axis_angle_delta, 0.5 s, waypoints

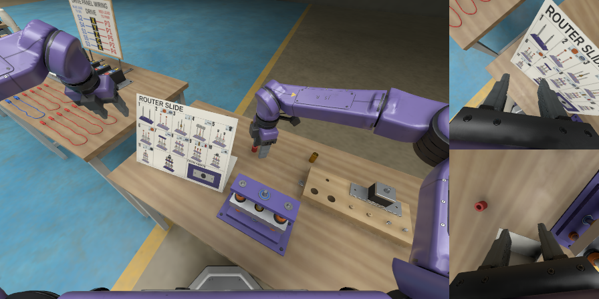R 528 -128 164, -1 0 -100, -98 -20 1, 48. L 545 331 315, 34 6 -94, 18 -98 0, 51. Base. Head 0 50. Camera 127 0 637, 64 0 -77, 0 -100 0

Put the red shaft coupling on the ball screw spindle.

right position: 12.4 -1.4 -10.3; rotation: 0.04 -0.99 0.10 0.7
left position: 0.0 0.0 0.0
base: 0.0 0.0 0.0
